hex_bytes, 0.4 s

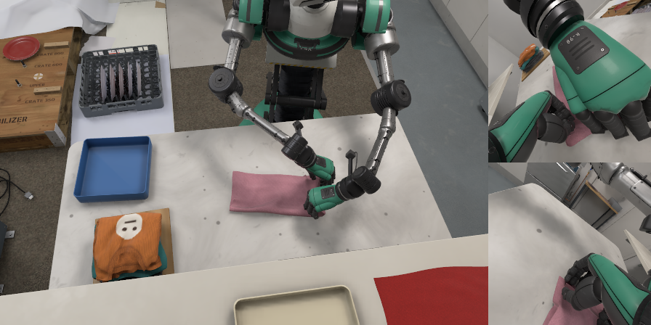R 265 1075 620, 0 100 -1, 100 0 -3, 11, tips 15 36 123, 20 62 124, 4 63 125, -12 60 122, -27 62 109. L 248 1077 514, 0 100 0, 100 0 2, 0, tips 14 -45 122, 17 -56 126, 3 -51 124, -13 -48 122, -27 -50 109. Base. Camera 1093, 1 85 53, 100 -2 0

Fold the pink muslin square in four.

7FB8007D07E77F3859BE87FE7CA80880781880580081A801800830800800831800800800800800800800FFF800800800800800800800800800800800800800800800800800800
